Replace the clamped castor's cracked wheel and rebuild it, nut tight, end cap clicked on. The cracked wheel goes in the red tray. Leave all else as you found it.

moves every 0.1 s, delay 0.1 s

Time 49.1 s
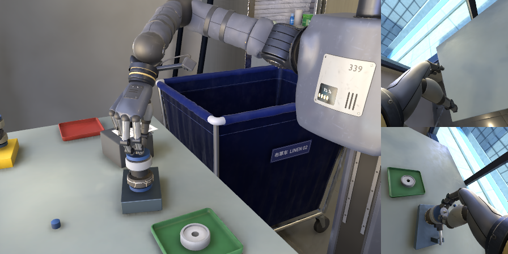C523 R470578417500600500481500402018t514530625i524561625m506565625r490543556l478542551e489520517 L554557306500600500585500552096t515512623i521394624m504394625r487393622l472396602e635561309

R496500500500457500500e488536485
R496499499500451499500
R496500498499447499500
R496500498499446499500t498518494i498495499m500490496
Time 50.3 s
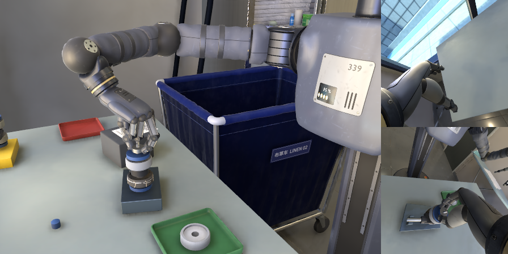C523 R469578418500600500596500472019t515530625i524562625m507565625r490543556l478542551e480531489 L554557306500600500585500552096t515512623i521394624m504394625r487393622l472396602e635561309

Rt500499500i500501500m500501500
R500499497499503500500t499498500i500502500m500502500
R500500497499507499500t499497500i500503500m500503500
R501500499500513499500t499497500i500503500m500504500
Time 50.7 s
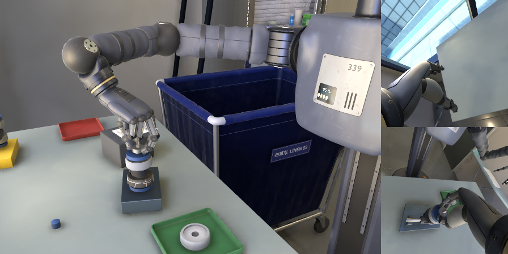C523 R469578417499600500595501470023t516528625i524564626m507566625r490543556l478542551e480531489 L554557306500600500585500552096t515512623i521394624m504394625r487393622l472396602e635561309

R501500500500529500500t499494500i500507500m500505500r500498504l501498502
R500500501500545500500t500495499i500505500m499503500r500499503l500499503e508498543
R500500502500552500500t500497500r500498507l501498505 L500499501
R500500502500553500500t501500500r500500504l500499504e514492545
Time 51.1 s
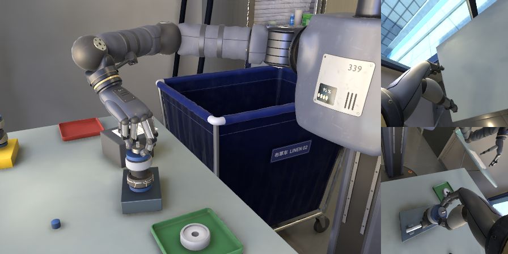C523 R469578416500600500576501435034t514522625i524571626m507571625r490542559l478541553e481531500 L554557306500600500585500552096t515512623i521394624m504394625r487393622l472396602e635561309

R501499499499551500500r500500504
R501499499499547500500r500500502l500500502e513483528
R500499499499544500500r500500502
R500500500499541500500l501500502 L501500500
